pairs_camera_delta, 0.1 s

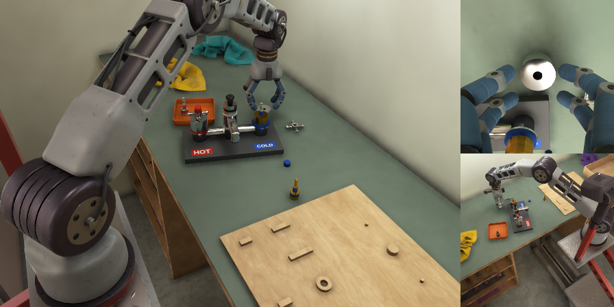R 106 -160 1186, 0 78 63, 99 -8 9, 48, tips 19 -32 146, 18 32 147, -18 32 147, -18 -32 146. Base. Camera 690, -1 -77 -64

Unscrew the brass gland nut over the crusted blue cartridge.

position x=-3 y=-19 z=-39 rotation rx=+0.1 ry=+4.9 rz=+4.0 grip=-6 thumb thumb_x=+0 thumb_y=+4 thumb_z=+0 index index_x=+0 index_y=-4 index_z=+0 middle middle_x=+0 middle_y=-4 middle_z=+0 ring ring_x=+0 ring_y=+4 ring_z=+0 | base forward=+0 left=+0 turn_left=+0.0
